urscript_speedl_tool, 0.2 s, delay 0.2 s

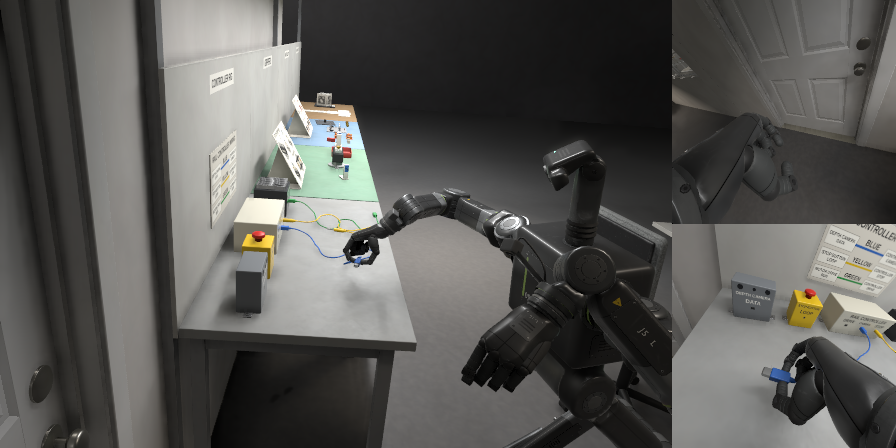R 109 627 1304, -17 93 -31, -93 -5 36, 4, tips 18 33 107, 20 59 109, 7 45 63, -10 42 56, -22 42 51. L 248 468 608, -24 95 18, 72 5 69, 14, tips 17 -26 106, 17 -68 108, 6 -43 74, -10 -40 66, -22 -39 59. Base. Camera 1590, 3 36 93, 100 -7 0

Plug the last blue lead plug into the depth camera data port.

speedl(in_tool([0.073, 0.052, 0.029, -0.26, -0.06, 0.68]), a=5) # right
rq_move(255) # right
set_thumb([0.000, 0.000, 0.000]) # right
set_index([0.000, 0.000, 0.000]) # right
set_middle([0.000, 0.000, 0.000]) # right
set_ring([0.000, 0.000, 0.000]) # right
set_little([0.000, 0.000, 0.000]) # right
speedl(in_tool([0.001, -0.002, 0.001, 0.00, 0.00, 0.00]), a=5) # left
rq_move(218) # left
set_thumb([0.000, 0.000, 0.000]) # left
set_index([0.000, 0.000, 0.000]) # left
set_middle([0.000, 0.000, 0.000]) # left
set_ring([0.000, 0.000, 0.000]) # left
set_little([0.000, 0.000, 0.000]) # left
set_base([0.000, 0.000, 0.00])
